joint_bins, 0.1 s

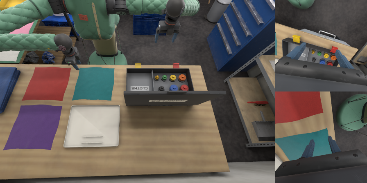R joints 99 38 -90 130 98 -90 1, 543 -46 72, 0 0 -100, -100 0 0, 46. L joints -38 87 70 127 109 -115 44, 459 531 227, 1 -2 -100, -8 100 -2, 100. Torso joints 441. Base. Camera 1092 320 825, -42 5 -91, 2 100 4

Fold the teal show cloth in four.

128 128 128 128 128 128 128 106 128 127 127 128 127 129 126 232 128 128 128 128
